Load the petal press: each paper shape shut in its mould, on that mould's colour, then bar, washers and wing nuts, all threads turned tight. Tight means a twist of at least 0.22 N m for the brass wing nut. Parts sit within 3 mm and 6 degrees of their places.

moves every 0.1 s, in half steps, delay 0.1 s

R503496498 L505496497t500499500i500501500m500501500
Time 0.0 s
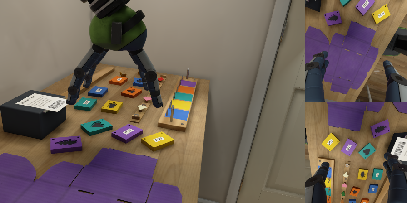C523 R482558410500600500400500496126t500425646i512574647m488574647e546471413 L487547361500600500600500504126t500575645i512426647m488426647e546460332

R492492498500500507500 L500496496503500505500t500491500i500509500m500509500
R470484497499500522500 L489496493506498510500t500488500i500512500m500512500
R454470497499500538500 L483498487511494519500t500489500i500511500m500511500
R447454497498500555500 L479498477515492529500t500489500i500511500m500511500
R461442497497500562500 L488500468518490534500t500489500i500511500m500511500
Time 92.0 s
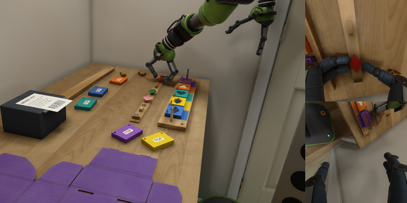C523 R594542523467591524426459554126t500425646i512574647m488574647e668480465 L515590522495600502410494543028t500523629i512478630m488478630e552494439

Lt500497500i500504500m500504500
Lt500490500i500505500m500505500
Lt500495500
Lt500496500i500505500m500505500
Lt500497500i500505500m500505500
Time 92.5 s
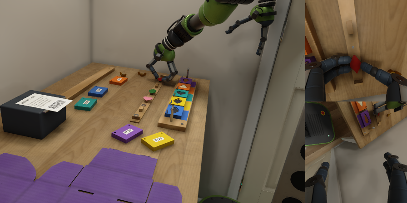C523 R594542522467591524426459554126t500425646i512574647m488574647e668480465 L515590521495600502410494543017t500517629i512483630m488482630e552494439

hold
Lt500499500i500500499m500500499
Li500499500m500499500
hold
Lm500501500
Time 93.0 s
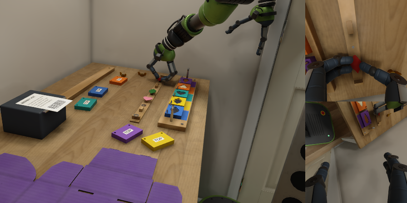C523 R595542522467591524426459554126t500425646i512574647m488574647e668480465 L515590521495600502410494543013t500515629i512485630m488485630e552494439

Lt500499500m500501500
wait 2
L500498500i500501500
L500496500
L500494500
L501490497
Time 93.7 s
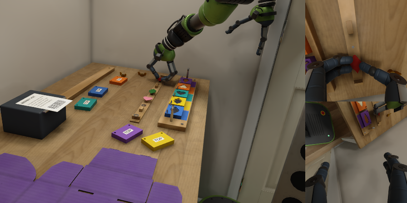C523 R594542522467591524426459554126t500425646i512574647m488574647e668480465 L515590522495600502410494543013t500515629i512485631m488484630e552494439

L501476490
L503462477500502500500
L505454439
L510458396
L514472359
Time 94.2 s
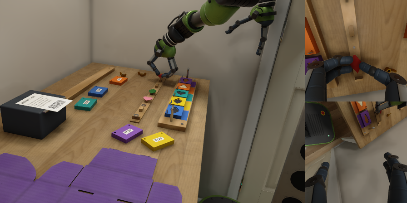C523 R594542523467591524426459554126t500425646i512574647m488574647e668481465 L515584517495600502410494544013t500515630i512485631m488484630e555497427

L516484344
L517494336
L517498336500502500500
L517500336
L518500338
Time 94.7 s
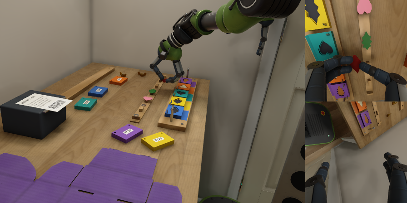C523 R595542522467591524426459554126t500425646i512574647m488574647e668481465 L519581485495600503411494544013t500515630i512485631m488484630e564497396

L518500338
L519500340
L517500345
L516500355
L512500388
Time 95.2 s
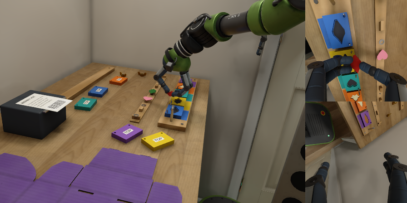C523 R595542522467591524426459554126t500425646i512574647m488574647e668481465 L522581453495600503411495545013t500515630i512485631m488484630e581489374

L508500420
L505504457
L502510480497502499500
L499512494
hold
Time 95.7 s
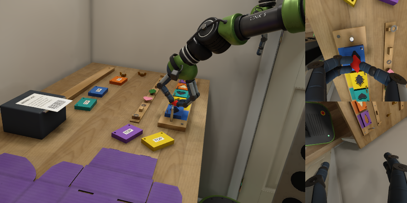C523 R595542522467591524426459554126t500425646i512574647m488574647e668480465 L524582440495600502411495545013t500515630i512485631m488484630e590485373

L497504499500500500500
hold
L500500500
hold
hold
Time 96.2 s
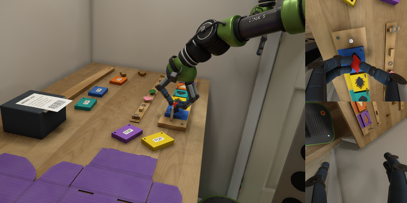C523 R595542522467591524426459554126t500425646i512574647m488574647e668480465 L524583439495600502411495545013t500515630i512485631m488484630e591485374

hold
hold
hold
L499500503
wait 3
L501508502
L501514502
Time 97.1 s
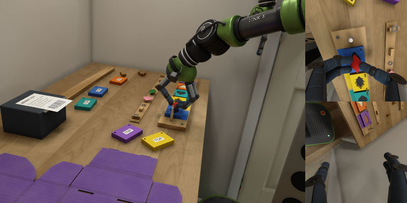C523 R595542522467591524426459554126t500425646i512574647m488574647e668480465 L524583440495600502411495545013t500515630i512485631m488484630e590485374

L502518503
L501516502
L501514502
L500510500
L500508500
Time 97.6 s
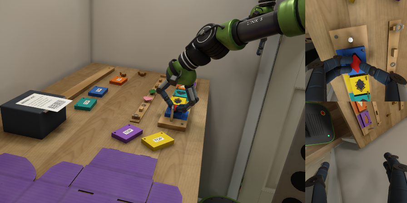C523 R595542522467591524426459554126t500425646i512574647m488574647e668480465 L524586440495600502411495545013t500515630i512485631m488484630e588486374

hold
hold
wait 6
Lt500503500i500497500m500498500
Lt500506500i500494500m500495500
Lt500507500i500493500m500494500
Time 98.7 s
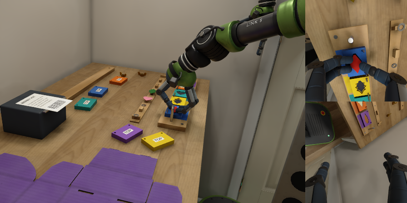C523 R595542522467591524426459554126t500425646i512574647m488574647e668480465 L524587440495600502411495545014t500516629i512484630m488484630e588486374

Lt500506500i500494500
Li500496500
Li500497500
hold
Lm500499501
